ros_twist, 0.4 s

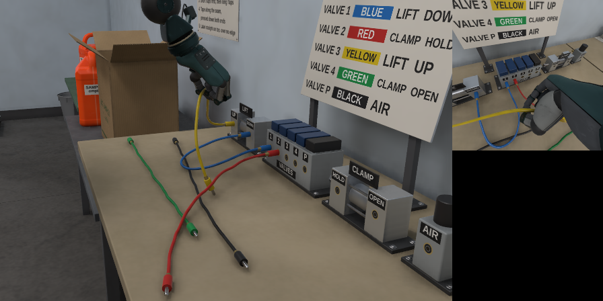R 502 40 179, 13 52 -84, 65 -69 -33, 0, tips 17 41 108, 19 51 108, 7 44 67. Base. Camera 187 -928 406, 32 89 -32, 94 -34 1

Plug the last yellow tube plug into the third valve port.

twist: {linear: {x: 0.006, y: -0.225, z: -0.077}, angular: {x: -0.43, y: -0.18, z: 0.16}}
gripper: {position: 0.000}
thumb: {thumb_x: 0.000, thumb_y: 0.000, thumb_z: 0.000}
index: {index_x: 0.000, index_y: 0.000, index_z: 0.000}
middle: {middle_x: 0.000, middle_y: 0.000, middle_z: 0.000}
cmd_vel: {linear: {x: 0.000, y: 0.000}, angular: {z: 0.000}}
